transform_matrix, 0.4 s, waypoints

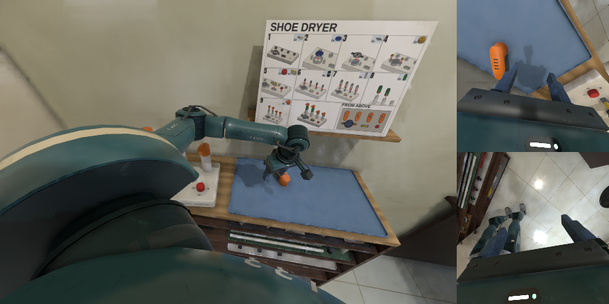R 282 -361 337, 0 0 -100, 0 -100 0, 110. L 476 257 139, 7 21 -97, -94 33 1, 62. Base. Head 49 41. Camera 84 64 608, 49 57 -66, 76 -65 0
right matrix: 1.000 -0.001 -0.001 0.282 -0.001 -1.000 -0.001 -0.361 -0.001 0.001 -1.000 0.337; gripper: 0.110
left matrix: -0.328 -0.942 0.067 0.476 -0.918 0.335 0.212 0.257 -0.222 0.008 -0.975 0.139; gripper: 0.062
base: 0.000 0.000 0.000
head: 0.862 0.720

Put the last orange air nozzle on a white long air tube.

right matrix: 1.000 -0.001 0.000 0.283 -0.001 -1.000 0.001 -0.362 0.000 -0.001 -1.000 0.337
left matrix: -0.149 -0.986 0.069 0.577 -0.887 0.164 0.431 0.221 -0.437 0.003 -0.900 0.067
head: 0.860 0.720
